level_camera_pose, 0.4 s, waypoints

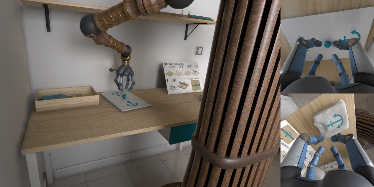R 642 240 1383, -13 99 -6, -70 -13 -70, 41, tips 0 -30 179, 30 0 179, 0 30 179, -29 0 179. L -95 400 1287, 0 100 -1, -95 0 31, 56, tips 0 38 179, 38 0 179, 0 -38 179, -38 0 179. Base. Camera 498, 2 32 95, 100 -7 0
R661560596487599494430487430041t500500500i500500500m500500500r500500500 L476600572500600499405500531056t500500500i500500500m500500500r500500500 B500500500

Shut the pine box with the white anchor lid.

R660560596487599494430487430041i501499500 L477614572500600500405500531056
